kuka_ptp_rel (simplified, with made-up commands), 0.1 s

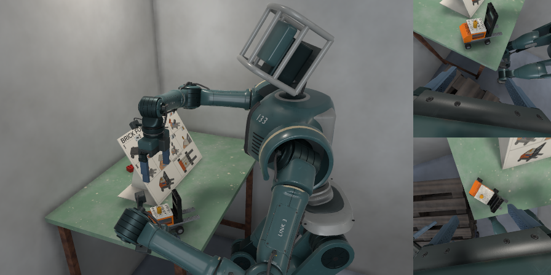R joints 93 4 -79 82 -90 101 99, 445 51 252, 2 0 -100, -36 -93 -1, 110. L joints 29 56 -18 101 -79 95 -67, 416 265 157, -6 -64 -76, -100 10 0, 110. Torso joints 322. Base. Camera 225 983 802, 6 -90 -43, -100 -5 -3

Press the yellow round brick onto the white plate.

END
